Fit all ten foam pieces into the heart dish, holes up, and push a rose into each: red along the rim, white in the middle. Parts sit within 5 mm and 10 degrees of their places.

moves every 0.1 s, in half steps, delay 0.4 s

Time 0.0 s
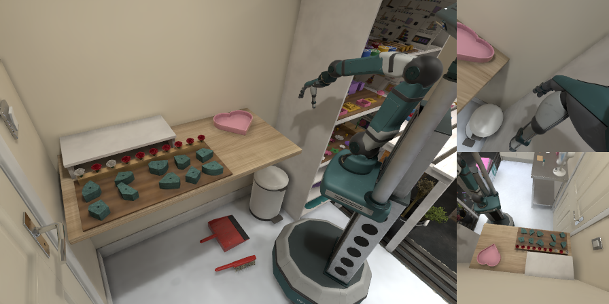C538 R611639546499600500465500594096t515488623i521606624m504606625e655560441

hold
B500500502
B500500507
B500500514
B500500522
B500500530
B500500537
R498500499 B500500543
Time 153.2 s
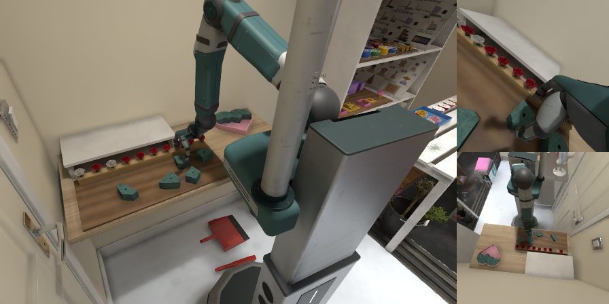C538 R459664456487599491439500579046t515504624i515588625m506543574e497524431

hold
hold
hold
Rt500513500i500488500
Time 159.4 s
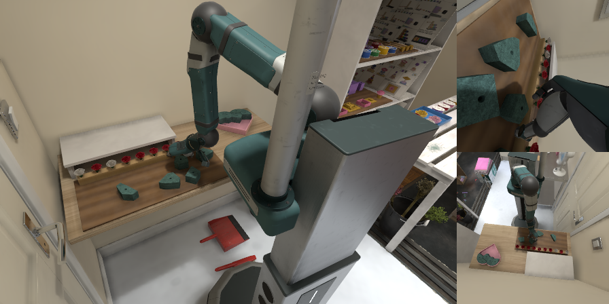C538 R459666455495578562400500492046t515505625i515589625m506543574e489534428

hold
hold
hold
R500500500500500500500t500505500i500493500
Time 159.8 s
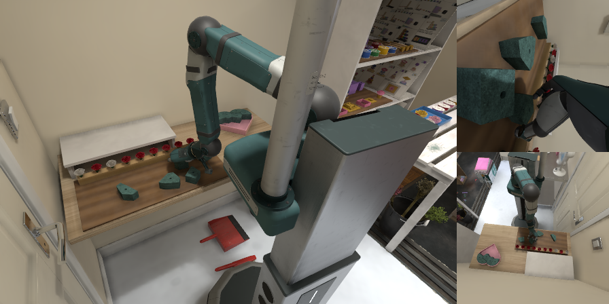C538 R459671455491572568401500487046t515505625i515589625m506543574e487542429

Rt500511500i500487500
Ri500487500
Rt500510500i500489500
R500500500t500499500i500499500
Rt501500500i501499500m500500498
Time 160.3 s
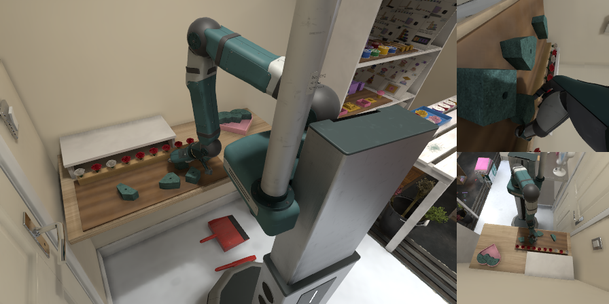C538 R459671455491573568401500487042t515507625i515585625m506543574e487542429

R500500500498500499500
R499500502492506499500t500503500i500497500m500500497
R499500502484512499500
R497498503472520497500
R496498505463528499500t501503500
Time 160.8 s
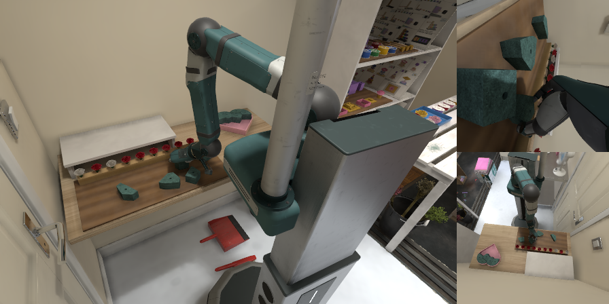C538 R459671455491573568401500487034t515511625i515578625m506543573e487542429

R496498507458534501500i501497500
R498498508459538504500
R498496506460542506500
R498496506462544507500
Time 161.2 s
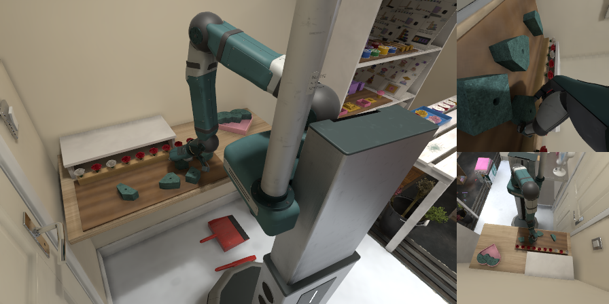C538 R459671455498582557400500497033t514512625i515577626m506543571e488538429

R498496506465544510500
R500498506467546512500
R502500507470548516500
R502500507471548518500t500504499i500497499
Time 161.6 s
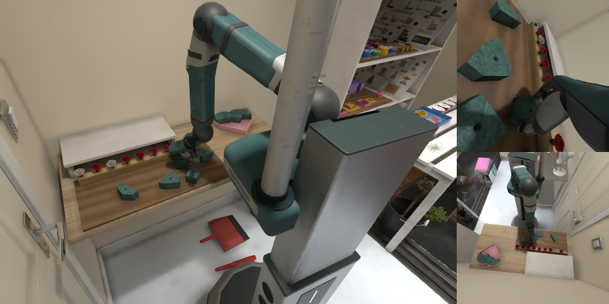C538 R459671455507595530403499525033t515512625i515577626m506543571e491533429

R505500506475548519500
R505500504476546522500
R505500504478544522500
R505500504480542523500
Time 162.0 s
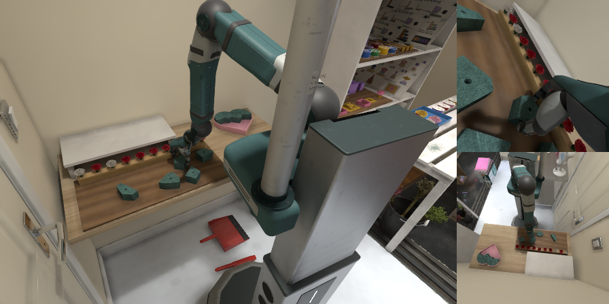C538 R459671455504600506417500555032t515513625i515577626m506543571e493531431

R506502502486532519500
R504502501491520514500
R502500501496510507500
hold
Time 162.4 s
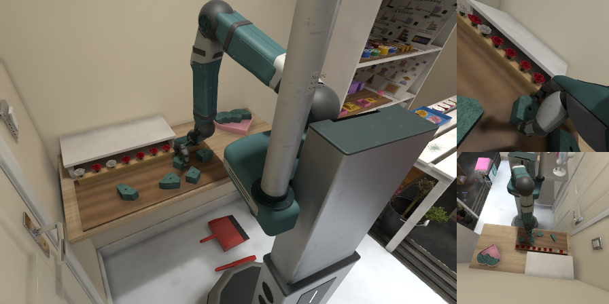C538 R459671455487599490439500579031t515514624i515576625m506543571e494532433

hold
hold
R500500500499502502500
R500498500
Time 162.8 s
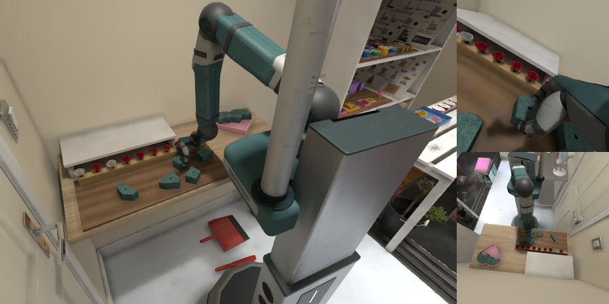C538 R459671455478597487450500587031t515514624i515576625m506543571e494533434

R500492500504492495500
R498484499509480486500
R496470499509476484500
R496454499508482488500
R498438499504490495500
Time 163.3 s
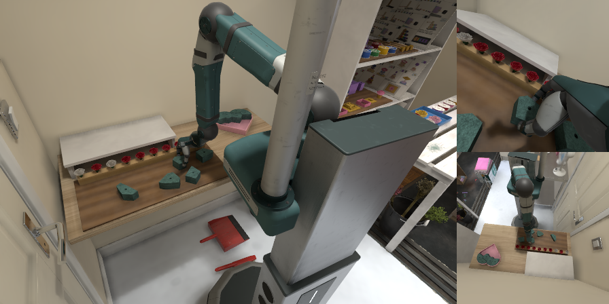C538 R459671455477596487451500587031t515514624i515576625m506543571e494533434

R503428503501498498500
R519430527500508500500
R539440555500516500500
R561464586500524500500
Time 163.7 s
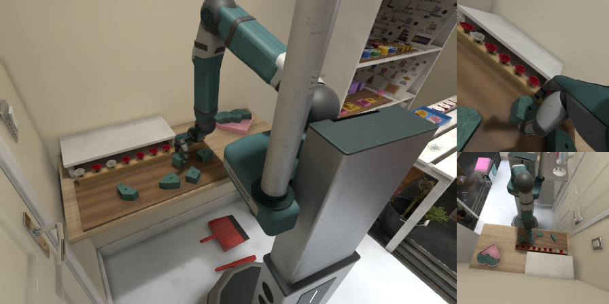C538 R459665455487599490439500580030t515514624i515576625m506543571e496527431

R575486608500530500500
R582500618500532500500
R588502620500532500500
R589500623501530498500
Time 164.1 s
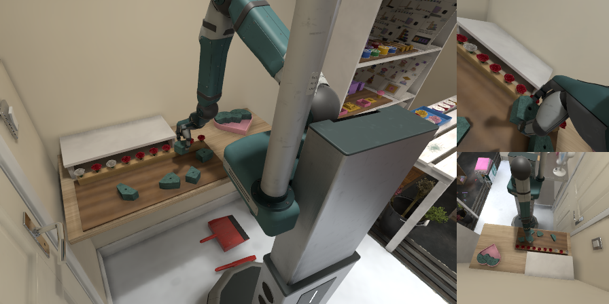C538 R462652460487599491443500582030t515514624i515576625m506543571e504515429

R589500623501530498500
R588500625500528500500
R589500623502528501500
R590500621503526499500
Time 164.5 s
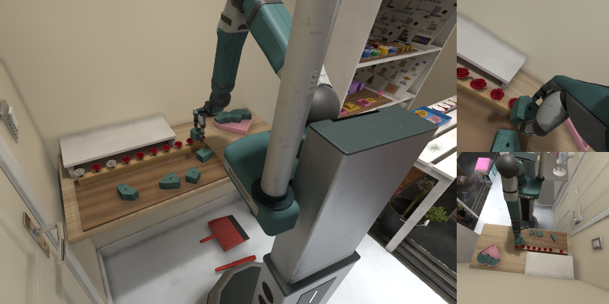C538 R478650483485599494462500592030t515514624i515576625m506543571e515514438

R591502622503524499500
R588504618501522498500
R582512612500520500500
R570528596502516501500
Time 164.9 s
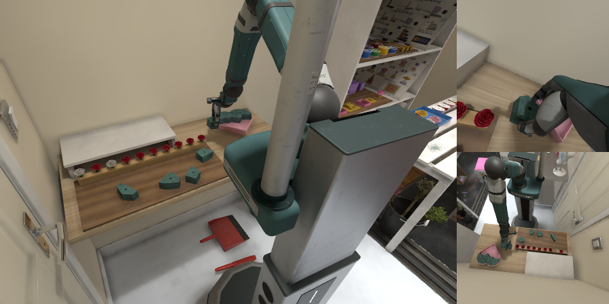C538 R495650507484599496481501598030t515514624i515576625m506543571e526518447

R559542578503512499500
R542546553503508499500
R526540531
R512524514502502501500
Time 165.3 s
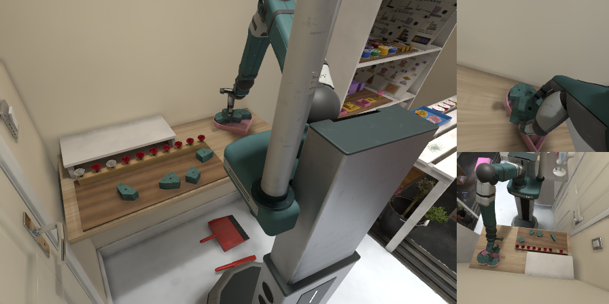C538 R512650531484599498497501600030t515514624i515576625m506543571e536525455

hold
hold
hold
hold
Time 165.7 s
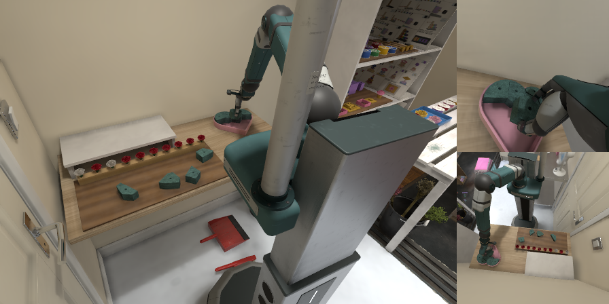C538 R520659542485599500503501600030t515514624i515576625m506543571e540537461

R500502500499496497500
R500504500500492494500
R499506502498490493500
R499506502498490493500
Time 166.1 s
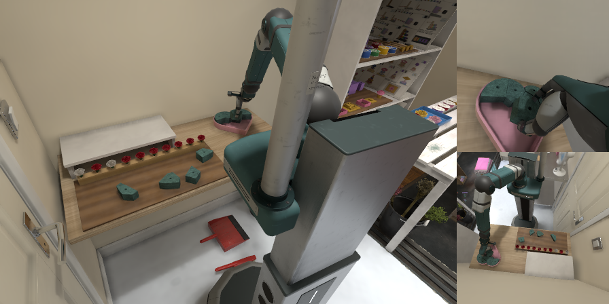C538 R521660543485599501504500600030t515514624i515575625m506543571e540538462

R497514501499494496500
R498522499
R497524501
R498520506500498500500
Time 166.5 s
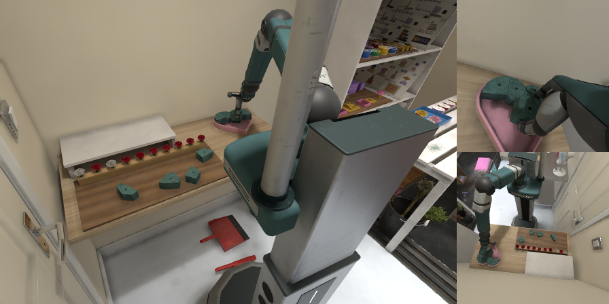C538 R521661543489599499498501600030t515514624i515575625m506543571e540539462

R499518504i500497500
R499516502
R499508502
R500504500
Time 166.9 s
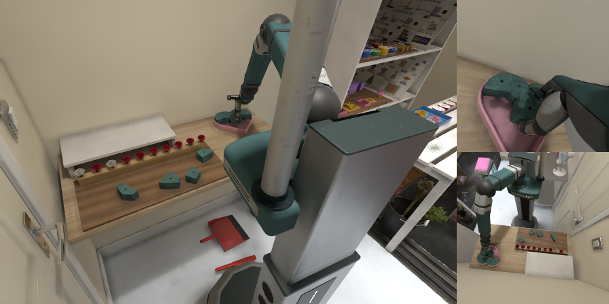C538 R521665544490599499496501600030t515514624i515575625m506543571e540542463

R501502498500500500500
hold
Ri500498500
Rt500501500i500499500
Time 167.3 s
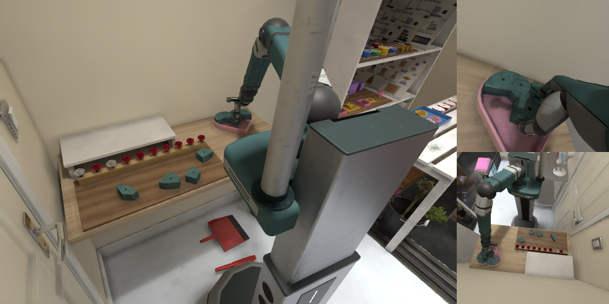C538 R520667544490600499496501600030t515514624i515575625m506543571e540545464

R500498500t500499500i500501500
Rt500496500i500503500
Rt500494500i500505500
Rt500488500i500514500m500500502
Rt500492500
Rm500500503
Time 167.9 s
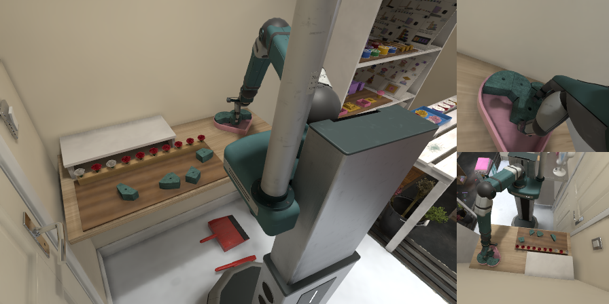C538 R520667544490600499496501600031t515514624i515576625m506543571e540545464

hold
hold
hold
hold
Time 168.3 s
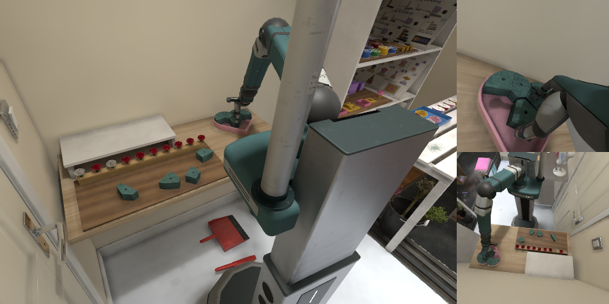C538 R520667544490600498496501600048t515503624i515590625m506543573e540545464

R500496500
R500478500
R500458500
R500448500
R500452500
R499470502
R500488500
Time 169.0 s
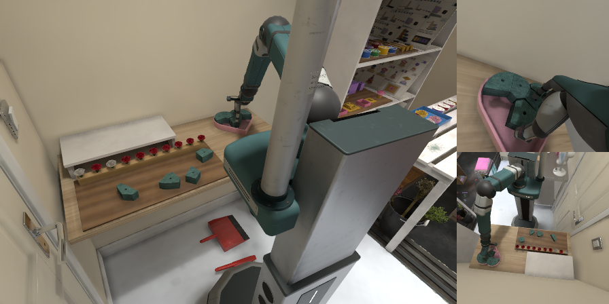C538 R520665544490600499496501600048t515503624i515590625m506543574e540543463

hold
R500500500
hold
hold
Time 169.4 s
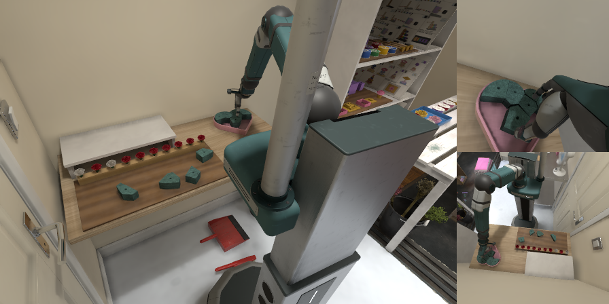C538 R520657544490600499496501600048t515503624i515590625m506543574e540536461

R490492484500498500500
R479486462499496502500
R461484431500498506500
R448488406499502510500
R438494386499504516500
R432498378498506518500
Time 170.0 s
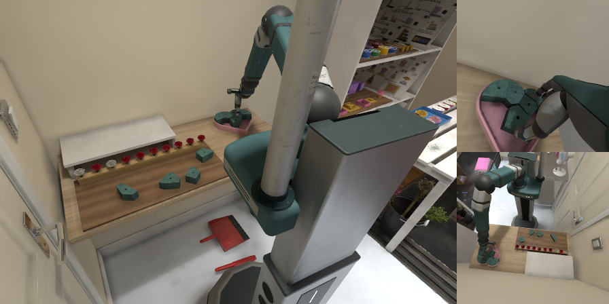C538 R520656543490600498495501600048t515503624i515590625m506543574e540535461

R431502375498504520500
R429502374498502520500
R427504372500500521500
R427502374500498521500
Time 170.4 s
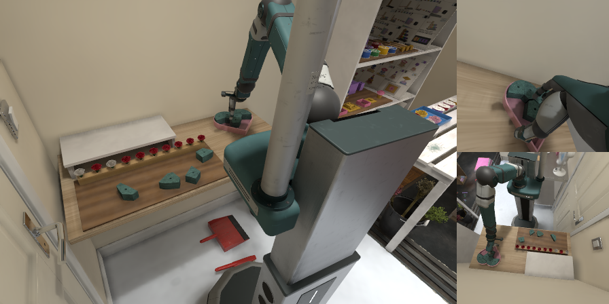C538 R510654525484599499496500600048t515503624i515590625m506543574e535526455

R427502374498494520500
R427502374498492520500
R426504371498488520500
R426504371498486520500
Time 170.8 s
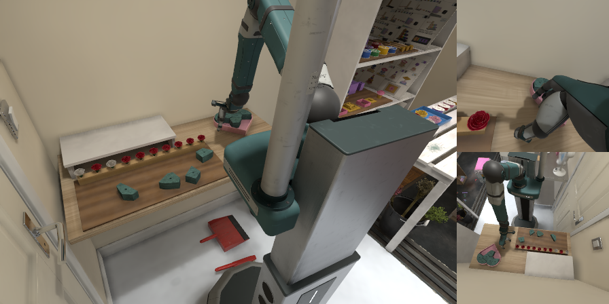C538 R496654500470595499498500600048t515503624i515590625m506543574e526520449

R427502374498484520500
R427502374495482522500
R425504373495480522500
R426508376496478520500
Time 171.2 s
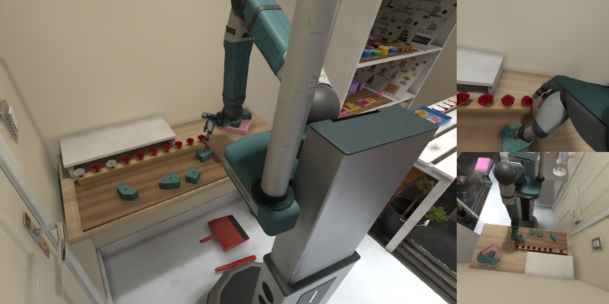C538 R481654475457590497493500600048t515503624i515590625m506543574e513520442

R431516386495476517500
R441526401496478513500
R456530427498482508500
R471528453499488504500
